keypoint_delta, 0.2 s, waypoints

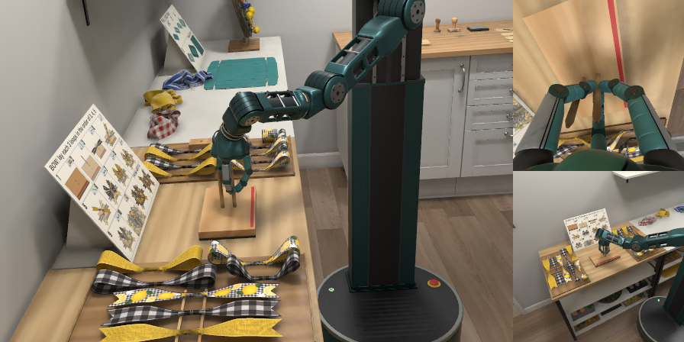R -108 690 1380, -1 100 1, 70 1 -71, 4, tips 0 -11 152, 8 5 152, -9 5 152. Base. Camera 1633, -3 42 90, 100 7 0

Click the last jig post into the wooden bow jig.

R500501500503499497496499503t500502499i498498499m502498499 B500500500
